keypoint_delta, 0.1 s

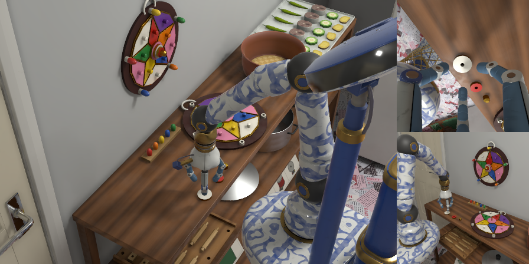R 20 1280 1165, 0 100 -1, 2 1 100, 55, tips 0 -35 147, 30 18 147, -31 18 147. Base. Camera 2179, 0 68 73, 100 0 0

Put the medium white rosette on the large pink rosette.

R500526499499499495499499504t500500500i500500500m500500500 B500500500
